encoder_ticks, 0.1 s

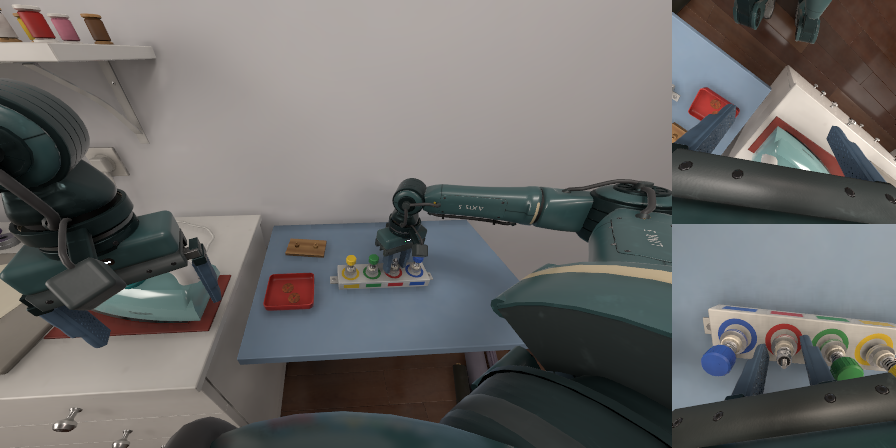R joints 76 77 -88 112 -97 81 -138, 388 -370 53, 0 0 -100, 11 99 0, 38. L joints 104 30 -80 117 -72 99 -91, 343 75 247, 0 0 -100, 0 100 0, 110. Torso joints 357. Base. Camera 106 -41 498, 70 -38 -61, -48 -88 0
2916,2924,1050,3327,941,2971,480,38,3228,2395,1135,3377,1232,3177,1011,110,357,0,0,2048

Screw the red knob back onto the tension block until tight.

2934,2930,1067,3336,958,3002,479,38,3228,2395,1135,3378,1232,3177,1011,110,357,0,0,2048
